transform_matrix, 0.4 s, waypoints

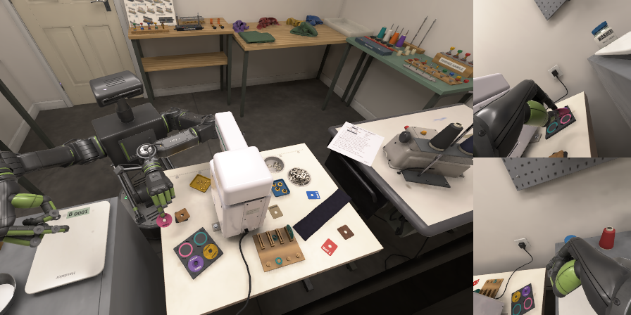R 601 -254 1082, 44 64 -63, 82 -58 -2, 0, tips 21 44 80, 17 48 125, 6 44 74, -10 40 66, -22 39 60. L 553 -65 867, 66 -15 -74, -74 4 -67, 0, tips 15 -40 124, 17 -52 126, 7 -45 65, -10 -42 57, -22 -41 53. Base. Camera 957 -95 1515, -53 43 -73, 60 80 4
right matrix: 0.379 0.815 0.438 0.601 0.502 -0.578 0.643 -0.254 0.778 -0.024 -0.628 1.082; gripper: 0.000; thumb: 0.021 0.044 0.080; index: 0.017 0.048 0.125; middle: 0.006 0.044 0.074; ring: -0.010 0.040 0.066; little: -0.022 0.039 0.060
left matrix: -0.131 -0.741 0.659 0.553 -0.988 0.044 -0.147 -0.065 0.080 -0.670 -0.738 0.867; gripper: 0.000; thumb: 0.015 -0.040 0.124; index: 0.017 -0.052 0.126; middle: 0.007 -0.045 0.065; ring: -0.010 -0.042 0.057; little: -0.022 -0.041 0.053
base: 0.000 0.000 0.000

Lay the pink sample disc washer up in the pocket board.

right matrix: 0.379 0.815 0.437 0.601 0.501 -0.578 0.644 -0.255 0.778 -0.025 -0.628 1.082; middle: 0.006 0.043 0.075
left matrix: 0.014 -0.885 0.465 0.632 -1.000 -0.024 -0.016 -0.056 0.025 -0.464 -0.885 0.863; thumb: 0.017 -0.047 0.122; index: 0.018 -0.045 0.123; ring: -0.011 -0.042 0.058; little: -0.021 -0.040 0.053
